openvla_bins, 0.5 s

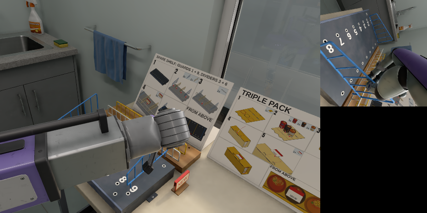R -21 115 674, 26 52 81, -77 -40 50, 0, tips 15 41 122, 23 54 121, 7 53 122, -8 30 73, -18 32 65. Base. Camera 1474, 8 -85 -53

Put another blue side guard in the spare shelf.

127 135 131 128 127 127 0 128 128 128 128 128 128 128 128 128 128 128 128 128 128 128 128 128 128
